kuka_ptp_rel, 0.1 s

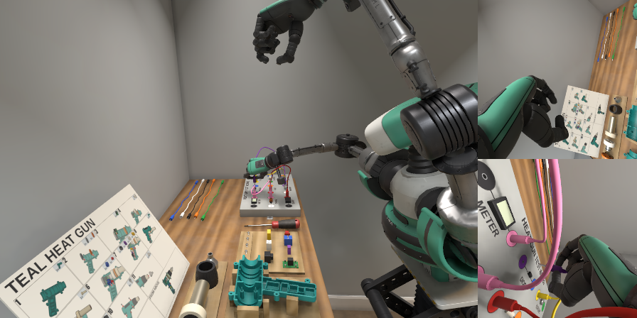R joints 129 83 -113 119 37 -74 21, 549 -454 100, 15 -72 -68, 99 14 7, 1, tips 18 34 106, 19 56 108, 7 44 65, -10 42 58, -21 41 53. L joints 161 19 -81 44 102 -100 -14, 480 133 560, 34 20 -92, -72 68 -12, 13, tips 17 -27 107, 17 -66 107, 6 -44 75, -10 -40 66, -21 -39 59. Torso joints 176. Base. Camera 496 760 536, 9 -96 -27, -100 -8 -5

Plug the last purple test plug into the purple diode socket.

R: PTP_REL {A1 0.47, A2 -0.05, A3 -0.72, A4 -0.06, A5 -0.11, A6 0.18, A7 0.20}
R: GRIP(0.3)
R: SET_ring({ring_x 0.1, ring_y 0.1, ring_z 1.3})
L: GRIP(12.5)
